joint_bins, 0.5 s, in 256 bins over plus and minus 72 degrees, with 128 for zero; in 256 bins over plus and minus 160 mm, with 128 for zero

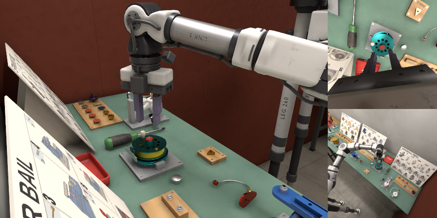R joints -13 104 79 91 76 101 81, 680 -297 123, 0 0 -100, -32 95 0, 34. Torso joints 495. Base. Camera 1056 113 377, -67 -64 -38, -68 73 -2

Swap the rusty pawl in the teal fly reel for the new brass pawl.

127 123 132 132 132 123 127 72 128 128 128 128
